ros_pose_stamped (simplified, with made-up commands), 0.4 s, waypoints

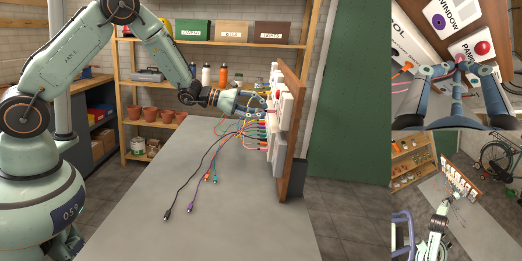R 607 303 231, 99 -2 -16, 7 -86 50, 12, tips 0 -14 147, 11 6 146, -13 7 147. Base. Camera 563 -560 477, -19 91 -36, 98 21 3
pose: {position: {x: 0.6075, y: 0.3027, z: 0.2310}, orientation: {x: 0.738, y: 0.194, z: 0.622, w: 0.177}}
gripper: {position: 0.0117}
thumb: {thumb_x: 0.0000, thumb_y: -0.0141, thumb_z: 0.1465}
index: {index_x: 0.0111, index_y: 0.0064, index_z: 0.1464}
middle: {middle_x: -0.0127, middle_y: 0.0073, middle_z: 0.1470}
base: {forward: 0.0000, left: 0.0000, turn_left: 0.000}

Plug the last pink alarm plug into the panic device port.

pose: {position: {x: 0.6076, y: 0.3026, z: 0.2280}, orientation: {x: 0.738, y: 0.194, z: 0.622, w: 0.177}}
gripper: {position: 0.0000}
thumb: {thumb_x: 0.0000, thumb_y: -0.0078, thumb_z: 0.1465}
index: {index_x: 0.0073, index_y: 0.0044, index_z: 0.1463}
middle: {middle_x: -0.0056, middle_y: 0.0032, middle_z: 0.1465}
